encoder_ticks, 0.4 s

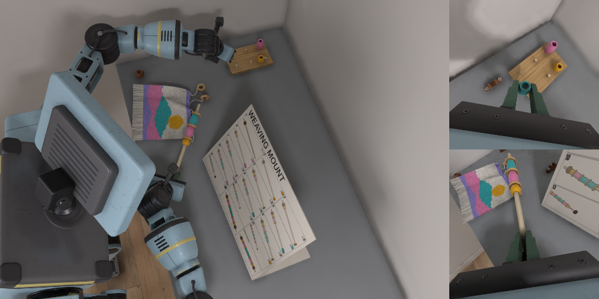R joints 108 7 -86 117 -136 67 50, 401 168 48, 32 63 -70, 89 -45 1, 10. L joints 131 65 -101 76 -113 66 65, 645 584 69, 43 34 -84, 72 -69 9, 23. Torso joints 310. Base. Camera 407 -418 1440, 11 42 -90, 98 -18 3
3279,2126,1064,3376,497,2810,2614,10,3533,2785,901,2910,765,2796,2785,23,310,0,0,2048

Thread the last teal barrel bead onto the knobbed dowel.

3278,2126,1064,3376,496,2809,2615,0,3518,2809,956,2902,977,2848,2701,0,310,0,0,2048
